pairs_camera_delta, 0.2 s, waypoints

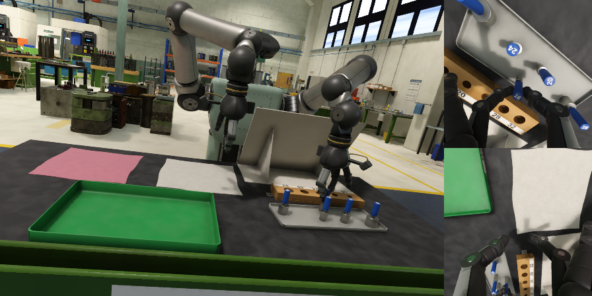R 14 -13 809, -17 92 36, -9 -38 92, 30, tips 0 -25 145, 23 103 129, 0 23 147, -23 103 129. L 308 131 816, -11 94 31, -75 13 -65, 10, tips 0 15 144, 23 -98 132, 0 -13 146, -23 -98 132. Base. Camera 1231, 15 -95 -26

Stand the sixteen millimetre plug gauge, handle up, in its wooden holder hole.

R: position x=+0 y=+0 z=+0 thumb thumb_x=+0 thumb_y=+0 thumb_z=+0 index index_x=+0 index_y=+0 index_z=+0 middle middle_x=+0 middle_y=+0 middle_z=+0 ring ring_x=+0 ring_y=+0 ring_z=+0 | L: position x=+5 y=-33 z=-10 rotation rx=-0.1 ry=+0.0 rz=+0.0 grip=-10 thumb thumb_x=+0 thumb_y=-13 thumb_z=-6 index index_x=+0 index_y=+6 index_z=+5 middle middle_x=+0 middle_y=+19 middle_z=-9 ring ring_x=+0 ring_y=+6 ring_z=+5 | base forward=+0 left=+0 turn_left=+0.0
